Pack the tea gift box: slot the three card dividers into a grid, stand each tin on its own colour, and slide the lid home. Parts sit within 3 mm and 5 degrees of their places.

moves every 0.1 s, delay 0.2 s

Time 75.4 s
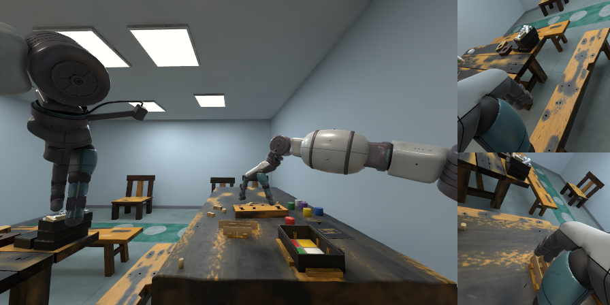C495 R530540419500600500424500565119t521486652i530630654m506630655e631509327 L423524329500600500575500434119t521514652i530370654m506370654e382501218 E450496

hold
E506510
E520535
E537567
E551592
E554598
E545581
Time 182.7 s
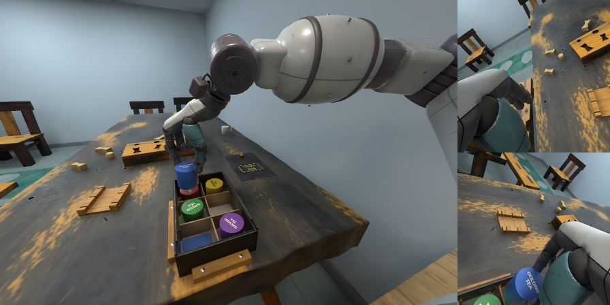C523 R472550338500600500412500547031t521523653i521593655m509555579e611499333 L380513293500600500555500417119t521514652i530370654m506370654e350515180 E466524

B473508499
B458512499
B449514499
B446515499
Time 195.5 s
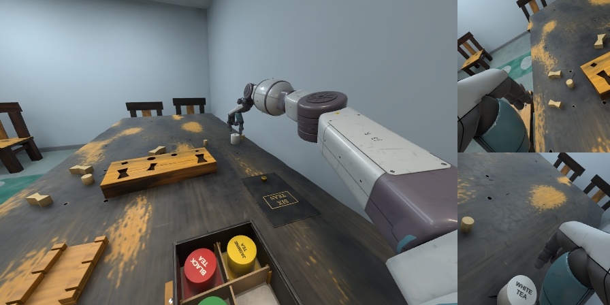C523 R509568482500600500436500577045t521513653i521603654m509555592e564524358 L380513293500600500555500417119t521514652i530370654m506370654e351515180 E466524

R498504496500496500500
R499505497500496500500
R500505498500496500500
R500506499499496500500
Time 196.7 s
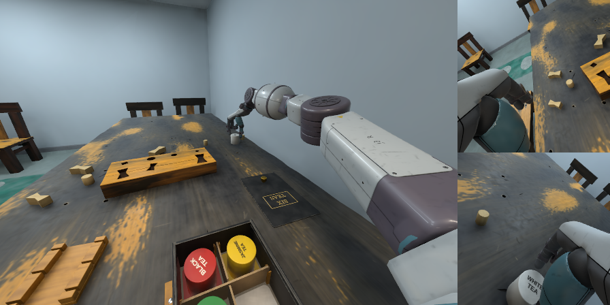C523 R508573480500600500429500570045t521513653i521603654m509555592e566527358 L380513293500600500555500417119t521514652i530370654m506370654e350515180 E466524

Rt500509500i500492500
Rt500512500i500490500
Rt500511500i501489500
Rt501500500i500498500
Rt501503500i501495500m500500498
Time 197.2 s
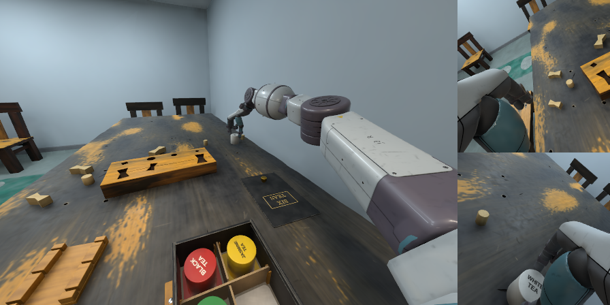C523 R508573480500600500429500570032t521522653i521595654m509555592e566527358 L380513293500600500555500417119t521514652i530370654m506370654e350515180 E466524

Rt501508499i501492499m500499496
Ri501492499
R500498500t500512498i501489498m500500496
R500492499i501489499m500500496
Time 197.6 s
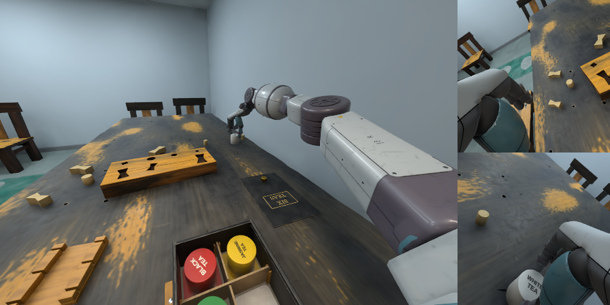C523 R508573480500600500429500570031t522522653i522594654m509554590e566527358 L380513293500600500555500417119t521514652i530370654m506370654e350515180 E466524

R500484499m500500496
R500475499m500500496
R499466495
R499458488t501510499m500500496
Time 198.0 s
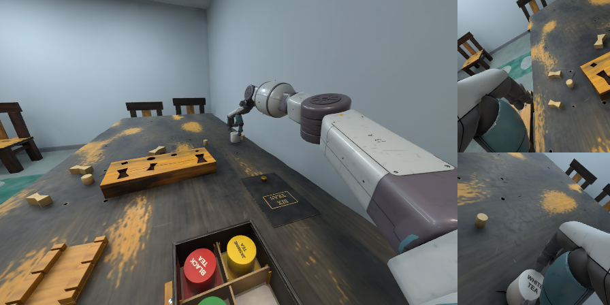C523 R509569479500600500429500570030t521523653i521594655m509554585e566525358 L380513293500600500555500417119t521514652i530370654m506370654e350515180 E466524

R499459477500499500500
R499470465
R500482456500498500500m500501498
R499491448499498500500
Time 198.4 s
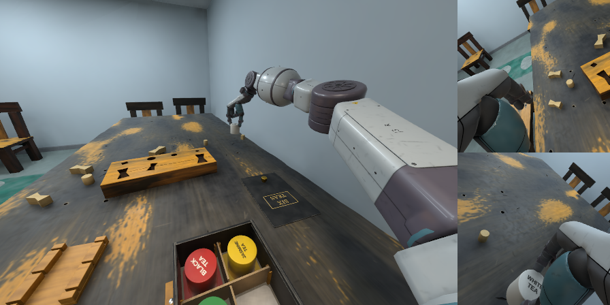C523 R508553473500600500428500570031t521523653i521593655m509554580e570517355 L380513293500600500555500417119t521514652i530370654m506370654e351515180 E466524

R498497444499497501500
R497500441499496501500
R497501441499496500500e545503482
R497500441498495500500e540508483
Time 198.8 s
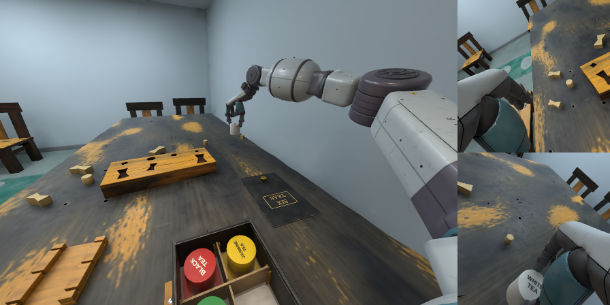C523 R507550451501600501426500567031t521523653i521593655m509555579e593511347 L380513293500600500555500417119t521514652i530370654m506370654e350515180 E466524

R498500441498494501500e536508484
R498500442498494501500e532507484
R497499442498495500500e529507484
R497500441498495500500e526510486
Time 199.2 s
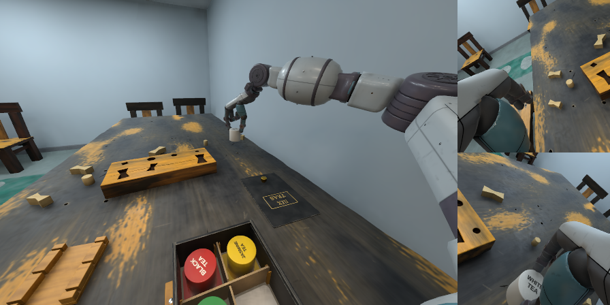C523 R506550427500600501422500562031t521523653i521593655m509555579e611514340 L380513293500600500555500417119t521514652i530370654m506370654e350515180 E466524

R497500441498495500500
R498500441498496500500
R498500442499496500500
R498500442499497500500
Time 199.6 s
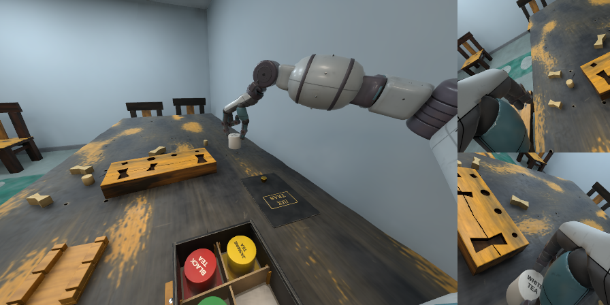C523 R506550406500600501418500557031t521523653i521593655m509555579e623517333 L380513293500600500555500417119t521514652i530370654m506370654e350515180 E466524

R497499441498498500500
R497499441498498500500
R497500442
R498500446e509509494
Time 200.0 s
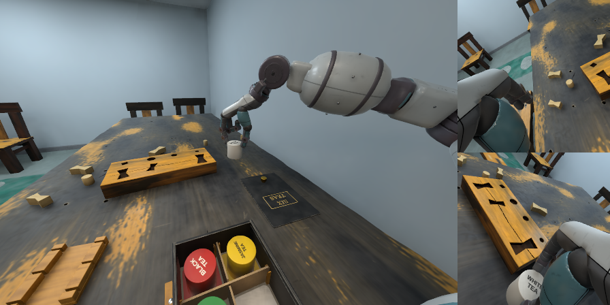C523 R505550378500600500416500554031t521523653i521593655m509555579e631521328 L380513293500600500555500417119t521514652i530370654m506370654e350515180 E466524

R498500452
R498500463
R499499474
R499500487
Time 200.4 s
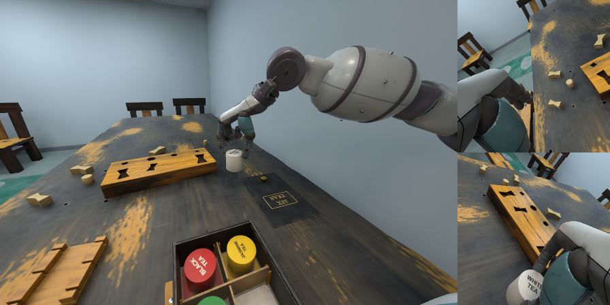C523 R504550357500600500415500553031t521523653i521593655m509555579e635524325 L380513293500600500555500417119t521514652i530370654m506370654e350515180 E466524

hold
hold
hold
B499501500
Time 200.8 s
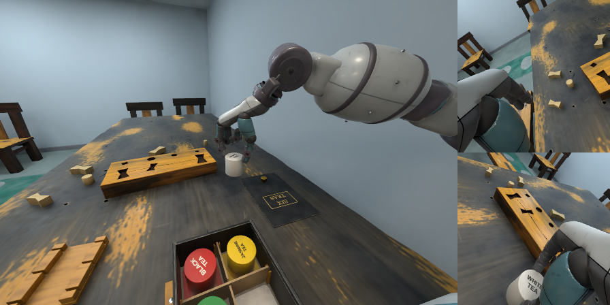C523 R504550352501600499415501553031t521523653i521593655m509555579e636524324 L380513293500600500555500417119t521514652i530370654m506370654e350515180 E466524

B494503500
B484508500
B473515499
B462521499
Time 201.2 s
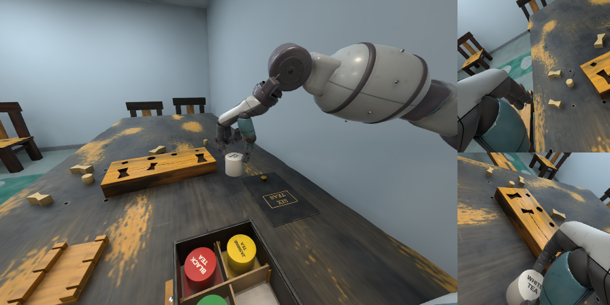C524 R504550352501600499415501553031t521523653i521593655m509555579e636524324 L380513293500600499555500417119t521514652i530370654m506370654e350514180 E466524

B454526498
B447529499
B443531498
B440532498
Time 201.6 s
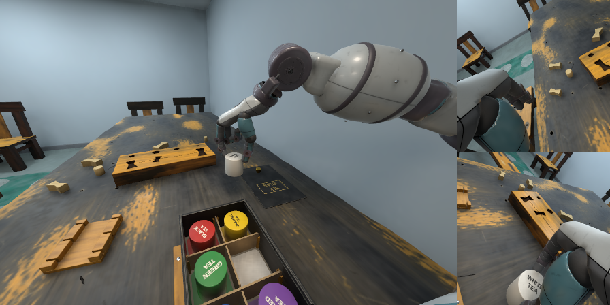C523 R503550352501600499415501553031t521523653i521593655m509555579e636524327 L380513293500600500555500417119t521514652i530370654m506370654e350515183 E466524

B441532498
B443531499
B447529499
B453526499
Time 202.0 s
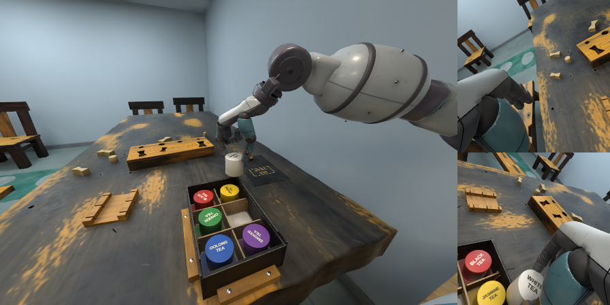C523 R503550352501600499415501553031t521523653i521593655m509555579e636524324 L380513293500600500555500417119t521514652i530370654m506370654e350515180 E466524

R500501502 B461522499
B471516499
B482510499
B492504499
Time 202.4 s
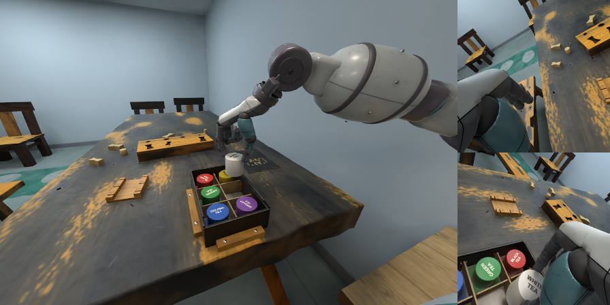C523 R504550352501600499415501553031t521523653i521593655m509555579e636524327 L380513293500600500555500417119t521514652i530370654m506370654e350515183 E466524

hold
hold
hold
hold
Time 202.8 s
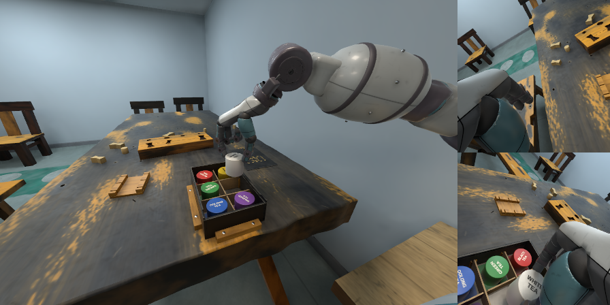C523 R504550352501600499415501553031t521523653i521593655m509555579e636524324 L380513293500600500555500417119t521514652i530370654m506370654e350515180 E466524

hold
hold
hold
hold
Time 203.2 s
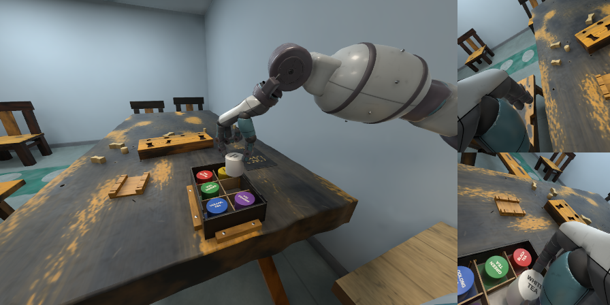C523 R504550352501600499415501553031t521523653i521593655m509555579e636524324 L380513293500600500555500417119t521514652i530370654m506370654e350515181 E466524

R499508499
R499516496
R499526497
R500531499501500500500
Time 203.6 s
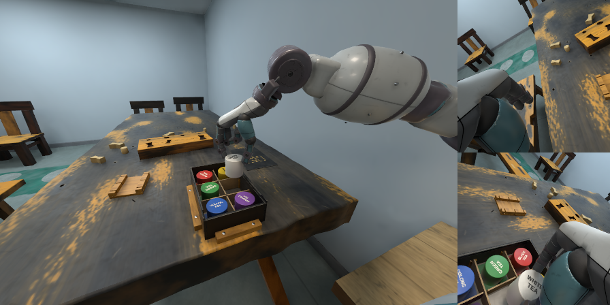C523 R503552352501600499415501553031t521523653i521593655m509555579e636524324 L380513293500600500555500417119t521514652i530370654m506370654e350515180 E466524

R500530500
R500522500
R500511499
hold
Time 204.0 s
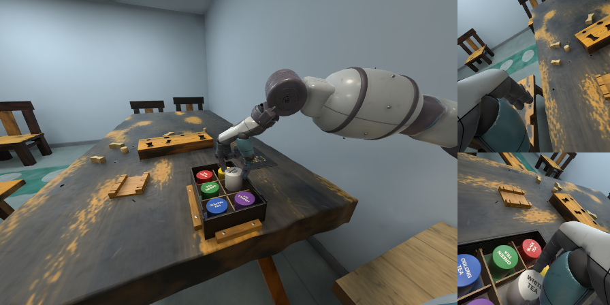C523 R503564351501600500415501553031t521523653i521593655m509555579e638528323 L380513293500600500555500417119t521514652i530370654m506370654e350515180 E466524

R500500500
hold
hold
hold
R500501500
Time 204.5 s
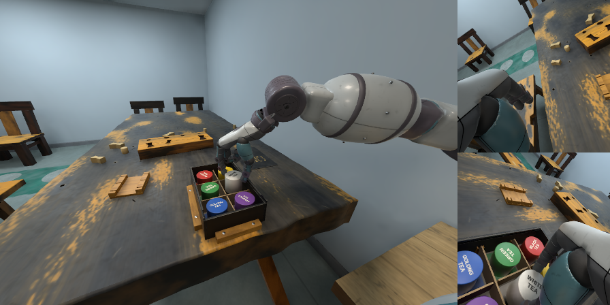C523 R503566351501600500415501553031t521523653i521593655m509555579e638529323 L380513293500600500555500417119t521514652i530370654m506370654e350515180 E466524

R500503500
R500505500
R500506500
R500506500
R500505500t500511498m500501500
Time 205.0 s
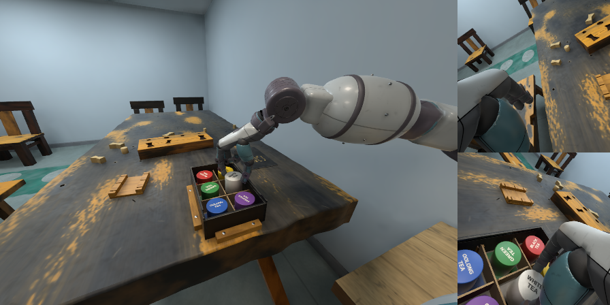C523 R503567351501600500415501553031t521523653i521593655m509555579e638530323 L380513293500600500555500417119t521514652i530370654m506370654e350515180 E466524

R500505500
R500506500
R500506500
R500506500
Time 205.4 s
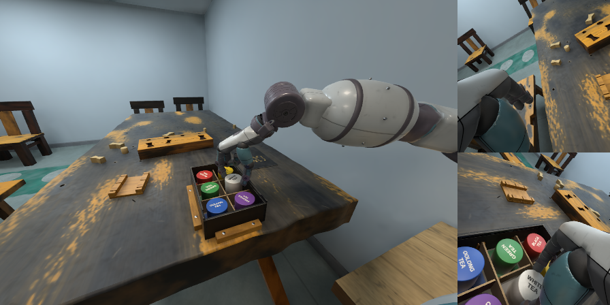C523 R503569351501600500415501553032t521523653i521593655m509556579e639531323 L380513293500600500555500417119t521514652i530370654m506370654e350515180 E466524

R500505500
R500505499
R500504499500500501500
hold
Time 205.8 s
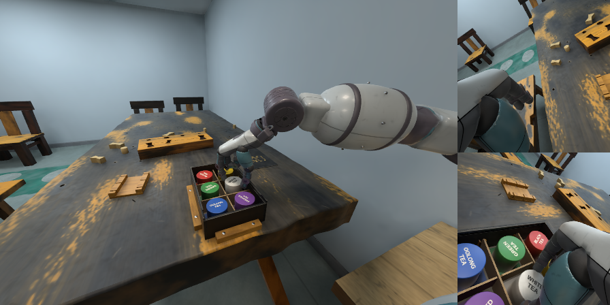C523 R503572351501600500415501553032t521523653i521593655m509556579e639531323 L380513293500600500555500417119t521514652i530370654m506370654e350515180 E466524

hold
Rt500507499i501493499
Rt500502500i500498500
Rt500499500i500501500
hold
R500500500t500499500i500501500
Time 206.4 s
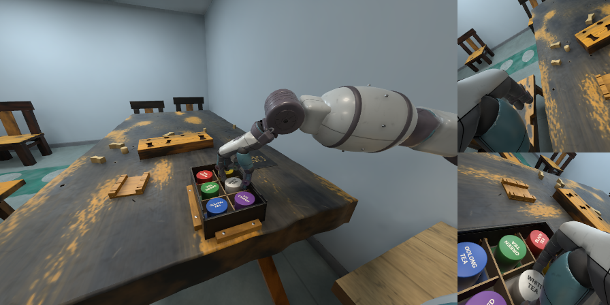C523 R503573351500600500415500553033t521522653i521594655m509556579e639532323 L380513293500600500555500417119t521514652i530370654m506370654e350515180 E466524

R500495500
R500488500
R500479500
R500474500500502500500m500499503
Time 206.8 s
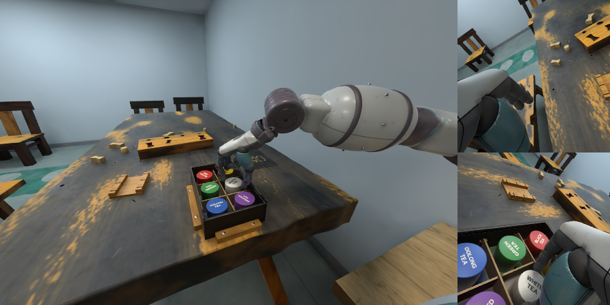C523 R503572351500600500415500553035t521521653i521595655m509556579e639532323 L380513293500600500555500417119t521514652i530370654m506370654e350515180 E466524

R501476498500508500500m500499507
R501481497500514500500t501500500m500500507
R502486495500517500500m500500508e494492503
R503489493500518499500m500500507
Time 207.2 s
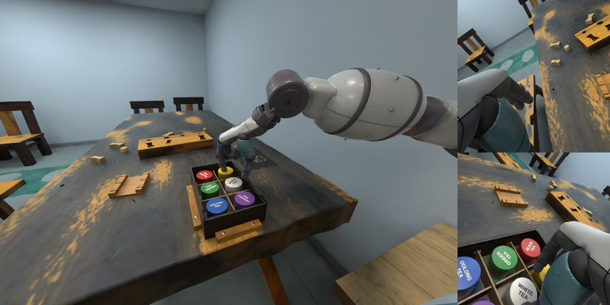C523 R503562351499600500419500559034t521520653i521595655m509555584e638528323 L380513293500600500555500417119t521514652i530370654m506370654e350515180 E466524

R505492491500518499500m500499505
R505492490500518500500m500499503
R505493489500518500500
R505494489500518499500
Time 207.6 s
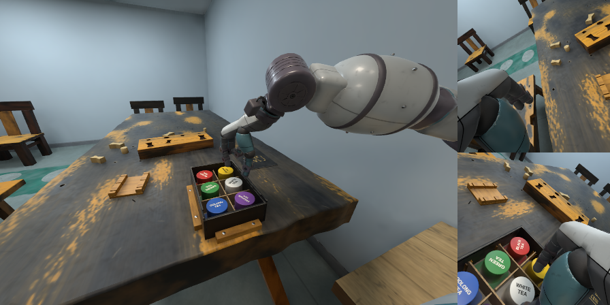C523 R505558348500600500435500576034t521520653i521595655m509555591e636524324 L380513293500600500555500417119t521514652i530370654m506370654e350515180 E466524

R505496489500516499500
R505497490500514499500
R505497490500510499500
R505497490500506499500
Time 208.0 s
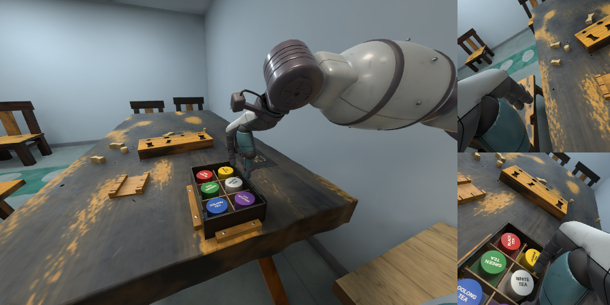C523 R507555343499600500458500591034t521520653i521595655m509554593e634519324 L380513293500600500555500417119t521514652i530370654m506370654e351515180 E466524

R503498494500503500500
R501500498
hold
hold
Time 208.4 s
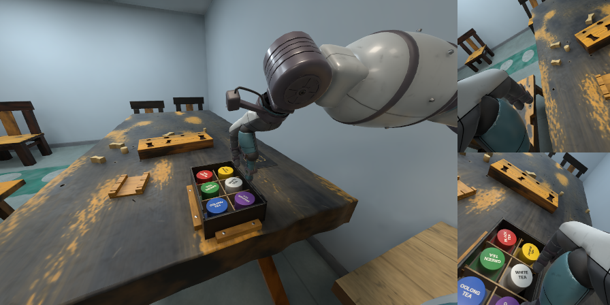C523 R509554340500600500466499594034t521520653i521595655m509554593e633516324 L380513293500600500555500417119t521514652i530370654m506370654e350515180 E466524

R500496500t500502500i500497500
R500493500t500505500i501494500
R500491500
R500491500t500504500i501494500
